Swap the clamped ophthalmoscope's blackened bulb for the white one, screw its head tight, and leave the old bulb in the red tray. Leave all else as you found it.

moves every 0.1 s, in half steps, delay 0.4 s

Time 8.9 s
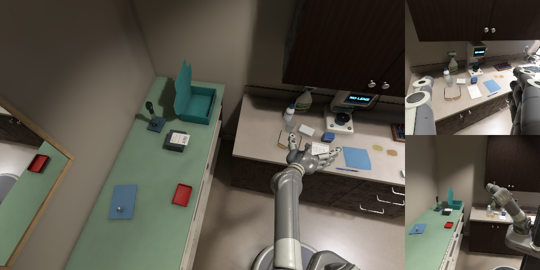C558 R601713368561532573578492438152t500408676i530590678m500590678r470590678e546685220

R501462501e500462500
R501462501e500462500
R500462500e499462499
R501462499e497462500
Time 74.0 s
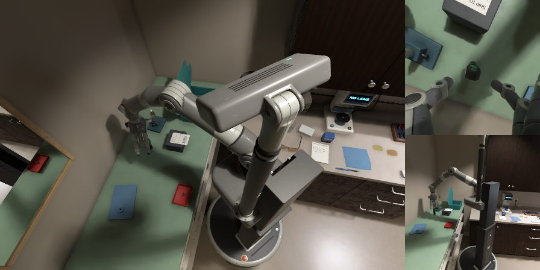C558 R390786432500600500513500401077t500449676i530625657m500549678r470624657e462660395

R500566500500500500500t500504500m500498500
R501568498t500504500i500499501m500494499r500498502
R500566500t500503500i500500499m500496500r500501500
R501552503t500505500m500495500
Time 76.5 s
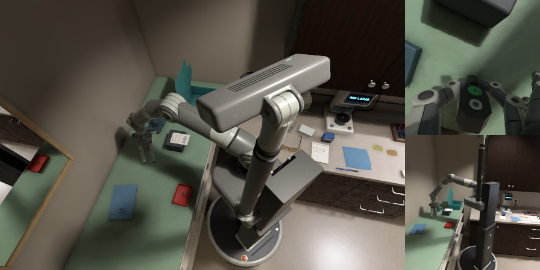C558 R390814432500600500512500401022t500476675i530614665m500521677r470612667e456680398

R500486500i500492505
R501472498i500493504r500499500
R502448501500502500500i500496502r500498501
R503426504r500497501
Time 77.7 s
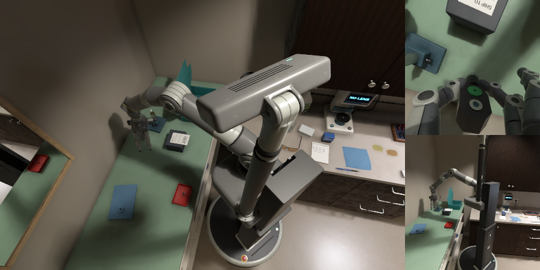C558 R391786439499600500507500400022t500476675i530597675m500522677r470598675e462663397

R510440602500514500500
R511448595500514500500
R508482576500512500500
R505518549500510500500
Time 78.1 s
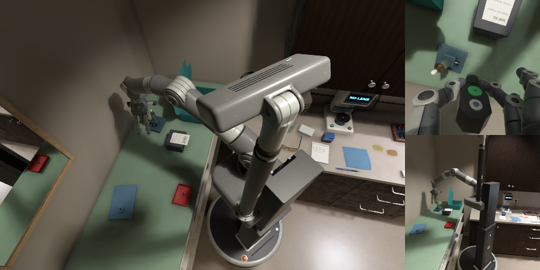C558 R393769461500600500494500400022t500476675i530595676m500522677r470594676e467664405

R501530523
R499520506
R501510498
hold
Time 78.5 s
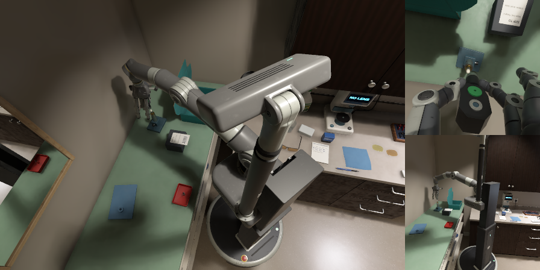C558 R396763477500600499486499401022t500476675i530595676m500522677r470594676e468672412

R500500500
R500498500500502500500
R500498500
hold
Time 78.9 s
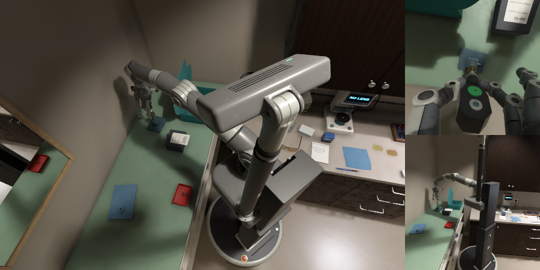C558 R396767479500600500485500401022t500476675i530595676m500522677r470594676e468677414

hold
R500504500
R502508501
R502518501
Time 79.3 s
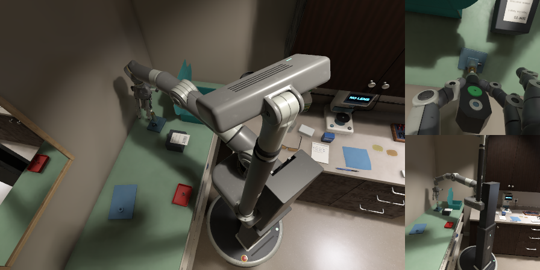C558 R396767479500600500484500401022t500476675i530595676m500522677r470594676e468677414

R502526501
R500532500
R500534500
R500532500
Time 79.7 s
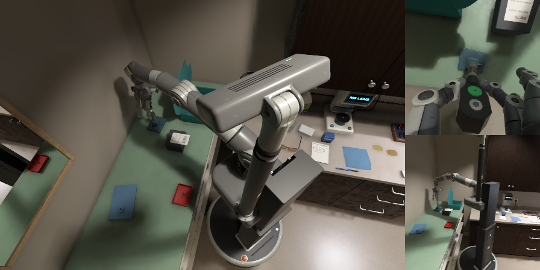C558 R396769479500600500484500401022t500476675i530595676m500522677r470594676e467678414

R500526500
R500520500
R500514500
R500508500
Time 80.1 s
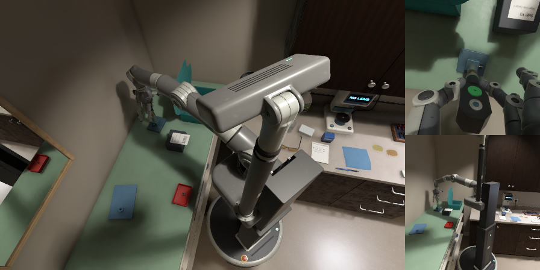C558 R396776479500600500484500401022t500476675i530595676m500522677r470594676e467681415

R500504500
hold
hold
R500502500500522500500
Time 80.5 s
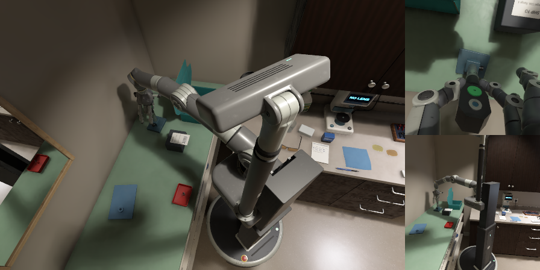C558 R396780479500600500484500401022t500476675i530595676m500521677r470594676e467684415

R500502500500548500500
R500504500500572500500
R500504500500592500500
R499502502501600498500
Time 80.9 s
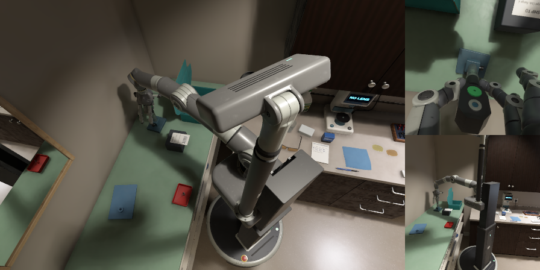C558 R396780479500600500482500402022t500476675i530595676m500521677r470594676e467684415

R499504502501600498500
R499504502500600500500
R499502502500602500500
R499502502500602500500
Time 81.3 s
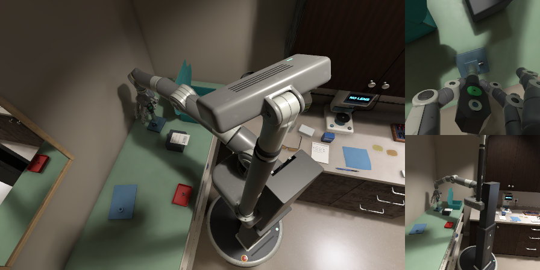C558 R396780479500600500430500429022t500476675i530595676m500522677r470594676e466684414

R499504502500600500500
R499504502500600500500
R501504503500602500500
R501504503500600500500
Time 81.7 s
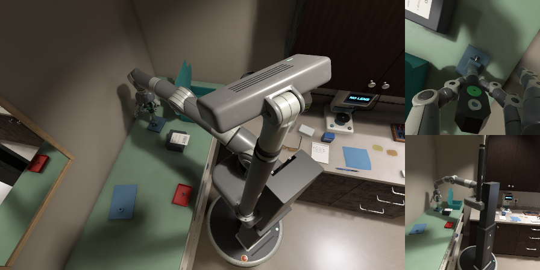C558 R396780479500600500400500498022t500476675i530595676m500521677r470594676e464686413

R501502503500600500500e487510486
R501502503500602500500
R501504503500600500500
R501504503500600500500
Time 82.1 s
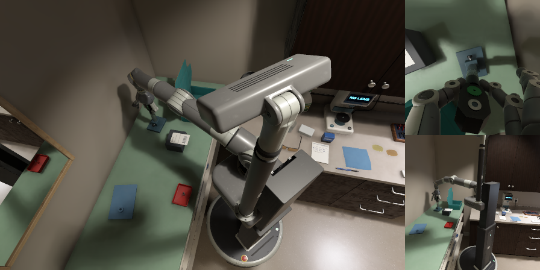C558 R396780479500600500427500568022t500476675i530595676m500521677r470594676e463686411

R501502503500600500500
R501504503501602498500
R501504503501602498500
R503502504500602500500
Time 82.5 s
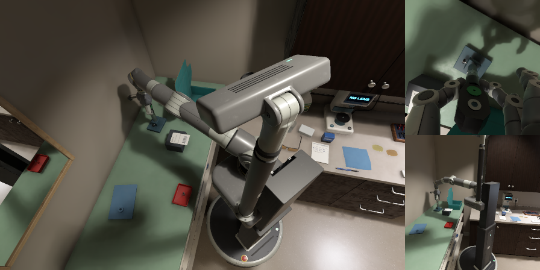C558 R396780479500600500494500600022t500476675i530595676m500521677r470594676e461688409

R503504502500600500500
R502504501500600500500
R502504501500602500500
R502504501500602500500
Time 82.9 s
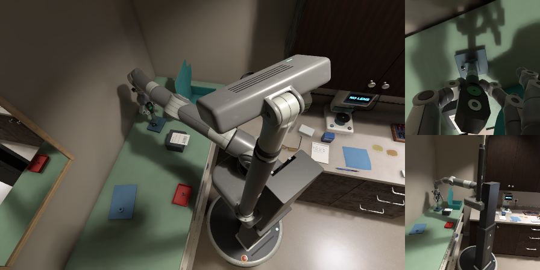C558 R396780479500600500566500575022t500476675i530595676m500521677r470594676e459689407

R502504501500600500500
R502504501500600500500
R502502501500586500500
R502502501501564498500
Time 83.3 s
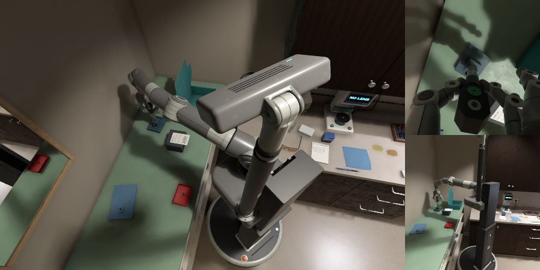C558 R396780479500600500600500499022t500476675i530595676m500521677r470594676e457690405

R502504501501536498500
R502504501500512500500
hold
hold
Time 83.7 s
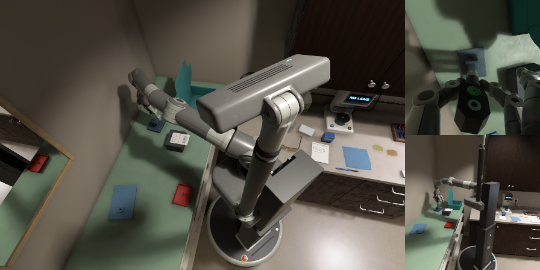C558 R396780479499600500583500444022t500476675i530595676m500521677r470594676e457691403

Rt500512496m500482494
R502504501500496500500t500502499m500497499
R502504501500492500500t500499500m500501500
R502504501500488500500t500497500m500502500
R502502501498472499500t500497500m500503500
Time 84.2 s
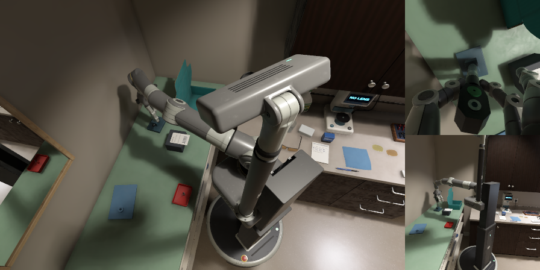C558 R396780479500600500576500435022t500476675i530595676m500521677r470594676e456692403

R502502501500452500500m500502500
R502500501500428500500
R498498499500408500500
R499498502500400500500
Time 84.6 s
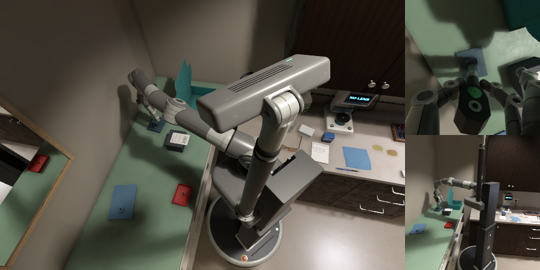C558 R396781479500600500581500442027t500473675i530595676m500524678r470594676e456692403

R501498503500400500500i500508496m500501500r500509496
R500498500500400500500t500499500i500517491r500518490e503494504
R500498500500400500500i500516491m500501500r500516491
R500500500500400500500i500511493r500511494
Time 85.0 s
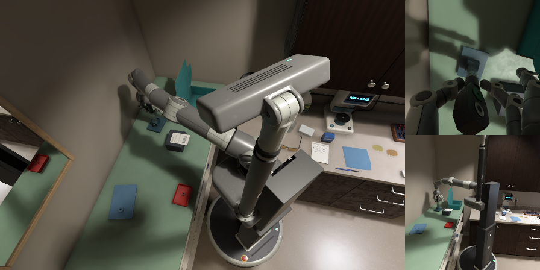C558 R396781479500600500600500507030t500472675i530595676m500525678r470594676e458690405

R501500503500400500500i500508495m500501500r500508495
R500498500500400500500i500508494r500507495
R498496499500400500500i500507494r500507494
R500498500500402500500i500505496
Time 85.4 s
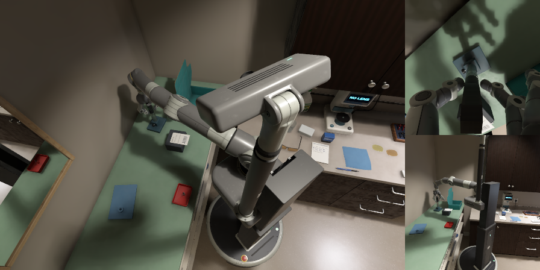C558 R396781479500600500574500568032t500471675i530610668m500526678r470610668e459689406

R500500500498400499500i500502498r500505496
R500500500498400499500i500503498r500504497
R500500500500402500500i500505496
R501500498500402500500i500504496r500502498
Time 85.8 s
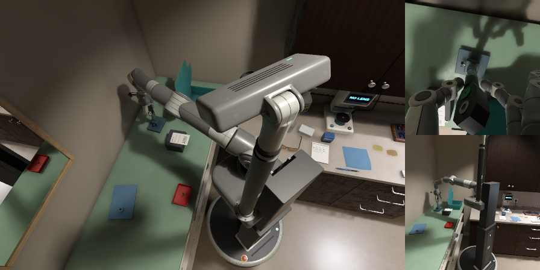C558 R396780479500600501496499600033t500470675i530616664m500527678r470619661e461687409

R499498497500400500500i500505496r500501499
R500498500500400500500i500505496
R500498500500400500500i500508493
R501500498500400500500i500505496e503498504
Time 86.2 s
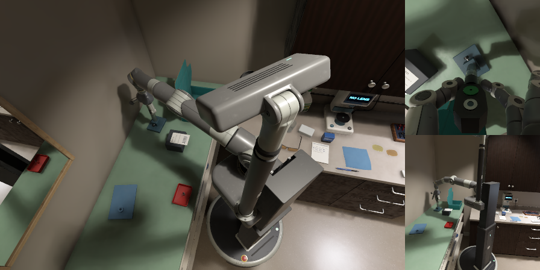C558 R395780479500600500428500569033t500470675i530619662m500527678r470623658e462687411

R501500498500400500500i500503497
R501500498500402500500
R500498500500400500500
R502498501500400500500
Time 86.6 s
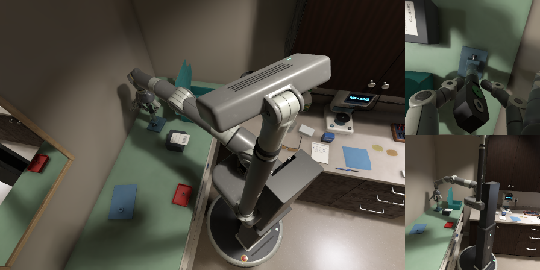C558 R395780479500600500400500498033t500470675i530624658m500527678r470624657e464685412

R500498500500400500500
R500500500500402500500
R500500500500418500500
R501500498500438500500
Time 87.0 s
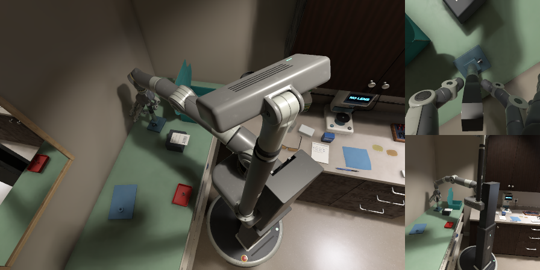C558 R396780479500600500430500429033t500470675i530624657m500527678r470624657e465685414

R500498500500464500500
hold
hold
R500500500500504500500t500502500m500498500
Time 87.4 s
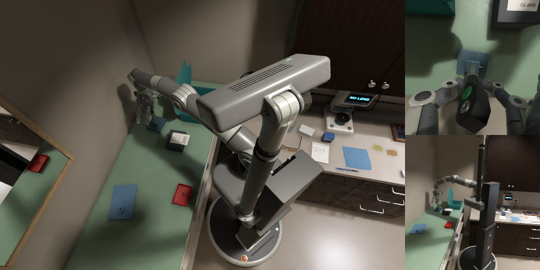C558 R396780479500600500480500402033t500470675i530625657m500527678r470624657e466685415

R501500498500504500500t500504500m500496500
R501500498500504500500
R500500500500506500500t500504500m500496500
R500500500500508500500t500501500m500496500
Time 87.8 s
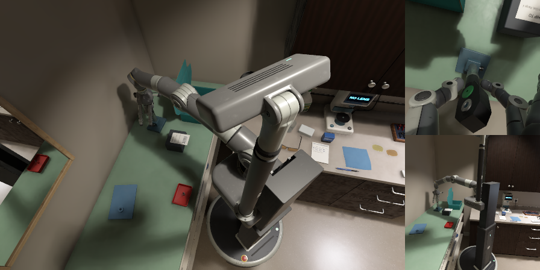C558 R396780479500600500490500400033t500471675i530625657m500527678r470624657e467685416

R500500500500512500500m500499500
R500500500500526500500t500507498i500497503m500489496r500497503
R500500500500546500500t500515495i500493506m500478491r500493506
R500500500500572500500t500520492m500471487
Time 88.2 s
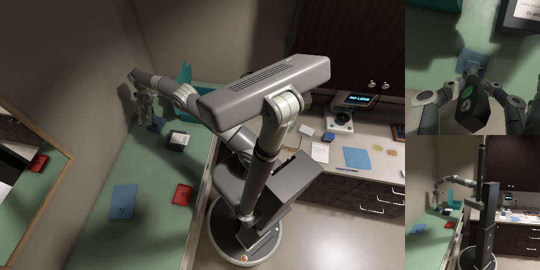C558 R396780479500600500486500401026t500474676i530625657m500523678r470624657e467684416

R499500502500592500500i500492506r500492506
R499498502500598500500t500519493i500492506m500471488r500492506
R500498500500600500500i500492506r500492506
R499498502500600500500i500492505r500492505
